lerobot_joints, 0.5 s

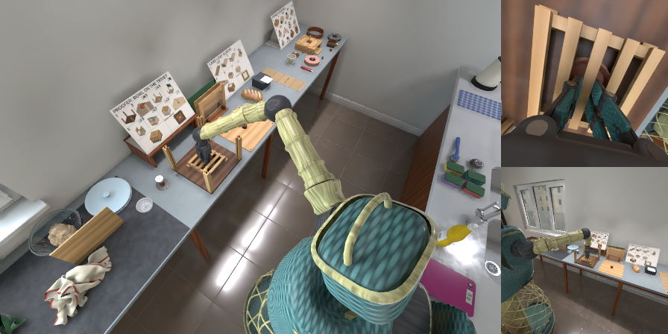R joints 106 44 36 77 -65 -53 -65, 838 -471 58, 0 0 -100, -99 10 0, 17. Torso joints 738. Base. Camera 227 161 1237, 24 -50 -83, -89 -46 2
{"j1.pos": 106.0, "j2.pos": 43.8, "j3.pos": 36.2, "j4.pos": 76.9, "j5.pos": -64.9, "j6.pos": -53.0, "j7.pos": -65.0, "grip.pos": 16, "t1.pos": 737.6, "forward.pos": 0.0, "left.pos": 0.0, "turn_left.pos": 0.0}

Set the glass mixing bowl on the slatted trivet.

{"j1.pos": 105.9, "j2.pos": 43.8, "j3.pos": 36.3, "j4.pos": 76.8, "j5.pos": -64.8, "j6.pos": -53.0, "j7.pos": -65.2, "grip.pos": 29, "t1.pos": 737.5, "forward.pos": 0.0, "left.pos": 0.0, "turn_left.pos": 0.0}
